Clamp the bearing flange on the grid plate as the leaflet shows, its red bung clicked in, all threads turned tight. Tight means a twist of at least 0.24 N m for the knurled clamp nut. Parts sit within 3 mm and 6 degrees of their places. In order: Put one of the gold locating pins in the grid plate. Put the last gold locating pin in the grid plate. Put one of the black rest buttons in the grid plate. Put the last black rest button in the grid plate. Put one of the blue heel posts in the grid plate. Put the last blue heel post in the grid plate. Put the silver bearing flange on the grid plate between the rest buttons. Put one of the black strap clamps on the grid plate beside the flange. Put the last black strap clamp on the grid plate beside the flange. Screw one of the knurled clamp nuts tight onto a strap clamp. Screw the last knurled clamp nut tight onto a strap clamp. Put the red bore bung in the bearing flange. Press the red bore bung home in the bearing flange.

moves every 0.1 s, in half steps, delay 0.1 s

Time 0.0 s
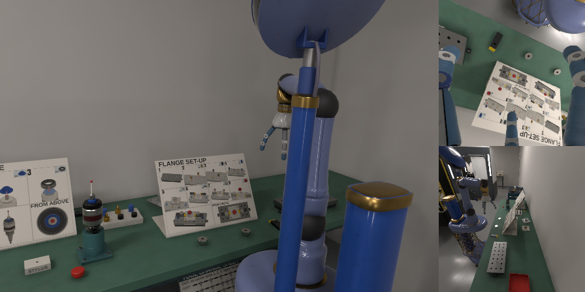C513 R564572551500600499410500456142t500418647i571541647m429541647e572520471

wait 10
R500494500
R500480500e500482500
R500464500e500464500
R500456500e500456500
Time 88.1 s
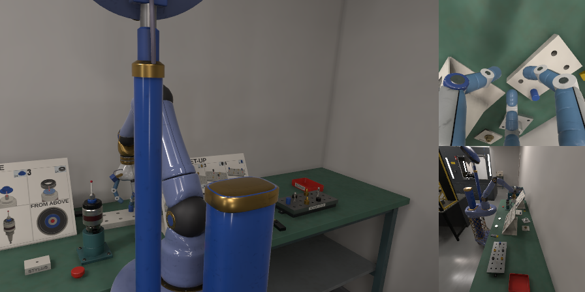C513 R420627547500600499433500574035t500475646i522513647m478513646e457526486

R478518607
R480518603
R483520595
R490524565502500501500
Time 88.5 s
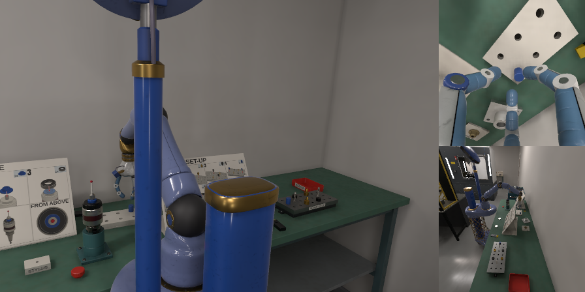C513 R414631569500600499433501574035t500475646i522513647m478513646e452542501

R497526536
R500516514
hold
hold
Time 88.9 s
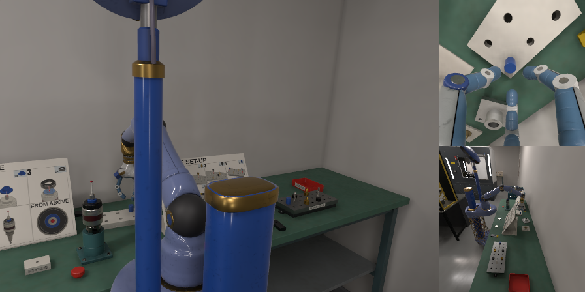C513 R414635573500600500433500574035t500475646i522513647m478513646e451548505

R502500501
R502502501
R503516499
R504532498501500498500
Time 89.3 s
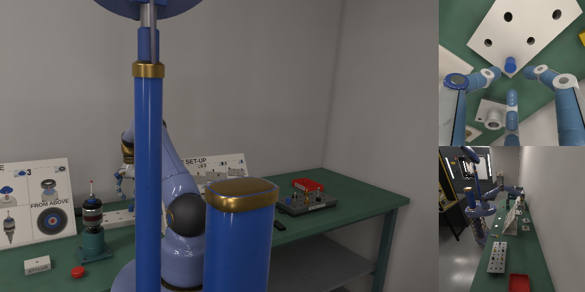C513 R414637573500600500433500574035t500475646i522513647m478513646e451548505

R503542499
R500544500
R500536500
R500524500
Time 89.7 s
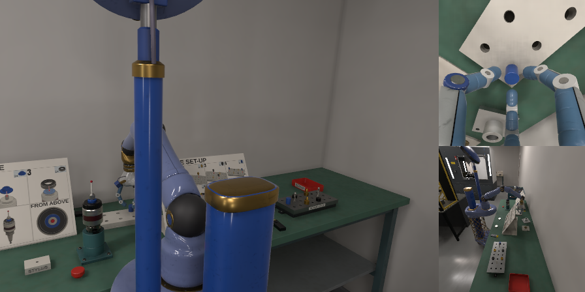C513 R414646573501600500433500574035t500475646i522513647m478513646e449551507

R501512498
hold
R500500500
hold
hold
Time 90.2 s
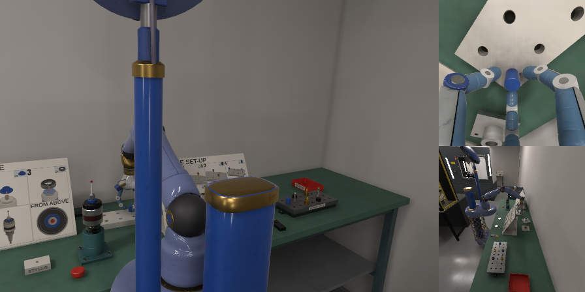C513 R414648573501600500433500574035t500475646i522513647m478513646e449552507

hold
hold
R498498499
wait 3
Rt500505500i496497500m504498500
hold
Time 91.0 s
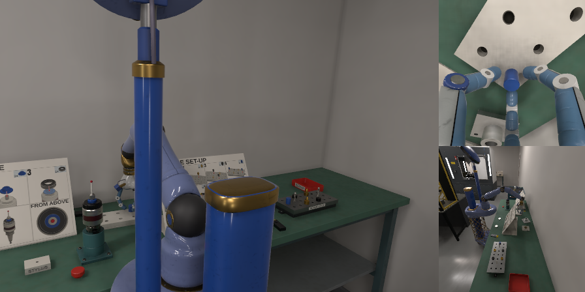C513 R414647573500600500433500574035t500475646i522513647m478513646e449552507

Rt500505500i496497500
Rt500505500i495497500m504498500
Rt500505500i495497500m504498500
Rt500505500i495497500m504498500
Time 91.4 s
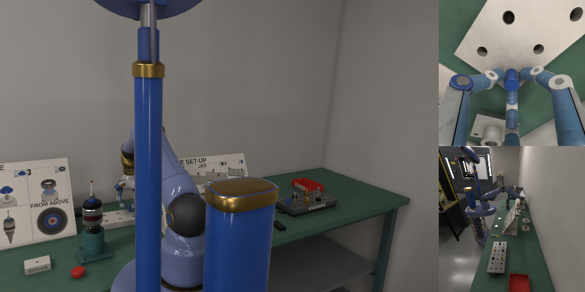C513 R414647573500600500433500574023t500482647i517510647m482511646e449552507

Rt500503500i495497500m504497500
Rt500501500i498499499m501499500
Rt500509495i488493493m510494494
Rt500517491i479488486m520488487
Rt500521488i473485481m525485482
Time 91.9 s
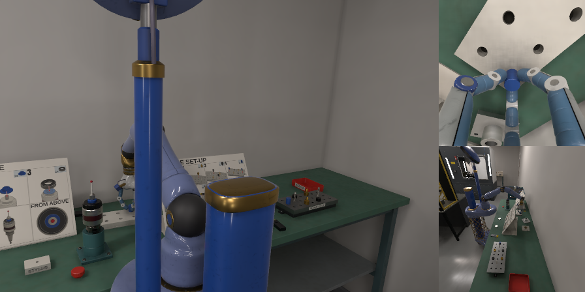C513 R414647573500600500433500574017t500484646i514508647m485509646e449552507

hold
R500488500t500514492i481489488m518490489
R500470500t500514493i482489489m517491490
R504458493
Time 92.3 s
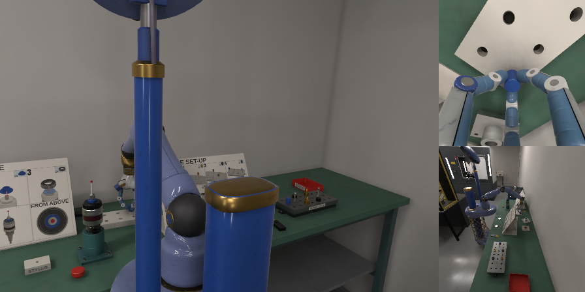C513 R414646573500600500433500574016t500485646i514508646m485508646e450550506

R509460482500502500500
R517462461500506500500
R528458437500508500500t500515492i480489487m518490489e514428447
R537456419500508500500t500517491i478487485m521488487e520420435
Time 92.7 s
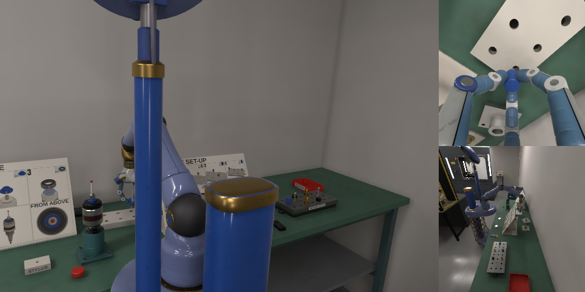C513 R417637567500600501435499576016t500485646i514508646m485508646e452539498

R541456412498510499500t500519490i476486483m523487485
R543456413498510499500t500520489i475486482m524486484
R541456412498510499500
R544458412497510498500
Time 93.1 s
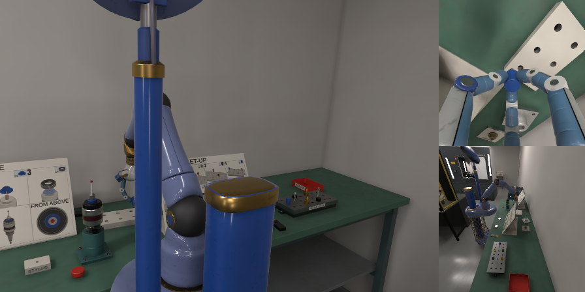C513 R426627548500600502441498580015t500485646i513508646m486508646e460522482

R548462412497510498500
R558470430498510499500
R568480460498508499500
R577492490497508498500
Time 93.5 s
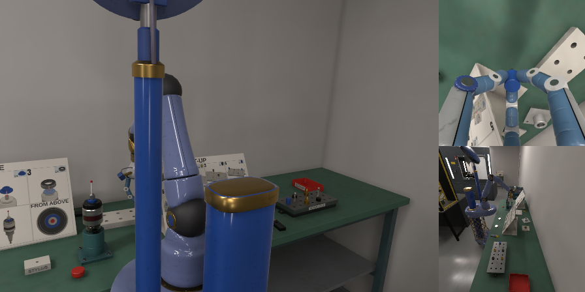C513 R437620531500600502447498585015t500485646i513508646m485508646e471513469

R582502512497510498500
R583506522498510499500
R583506526500508500500
R583504526501506498500
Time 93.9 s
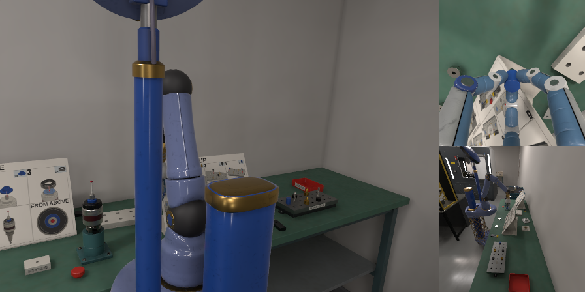C513 R455620534500600500453499588015t500485646i513508646m485508646e476512469

R583506526499508497500
R583506526498508499500
R583506526500508500500
R583506526501508498500i475485482m525487484
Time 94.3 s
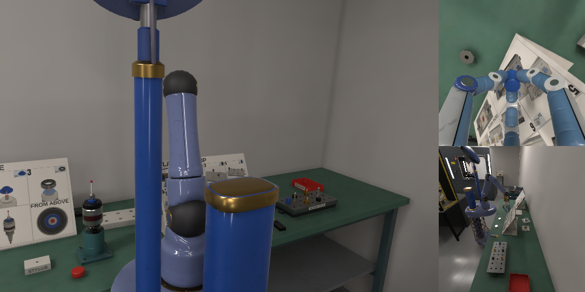C513 R474622539500600500458500591015t500485646i513508646m485508646e479513473

R583506526501508498500
R581506525501508498500
R584506524501508498500
R572504521501506498500
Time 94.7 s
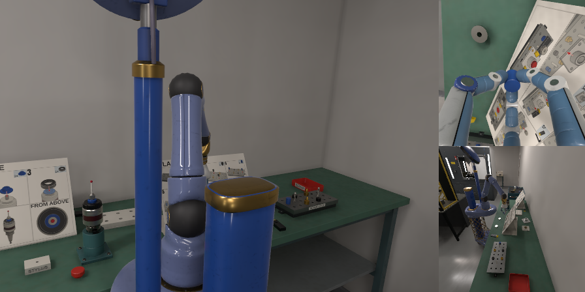C513 R492623545500600500463500593015t500485646i514507646m486509646e483515479

R553502517501504498500
R534502510500504500500
hold
R502498501501500498500
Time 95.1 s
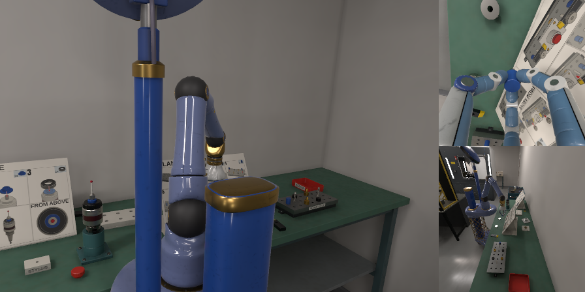C513 R503624548500600500467500594015t500485646i514507646m486509646e485517482

hold
hold
B500499500
B500495500
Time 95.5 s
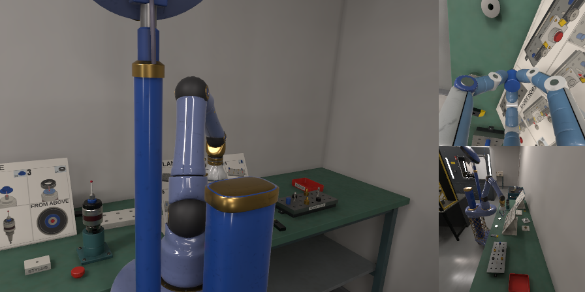C513 R502624548501600500466500594015t500485646i514507646m486509646e485516482

B499490500
B498485500
B498480500
B498474500
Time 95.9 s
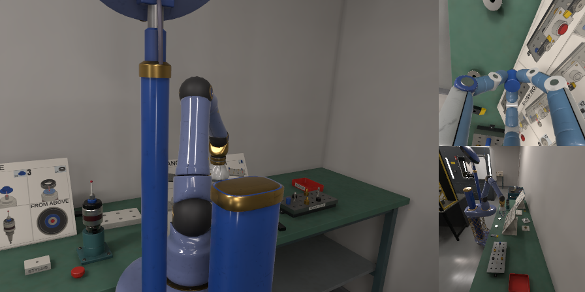C513 R507624551501600500466500594015t500485646i514507646m486509646e491516485

B498469500
B497465500
B496462500
B496458500
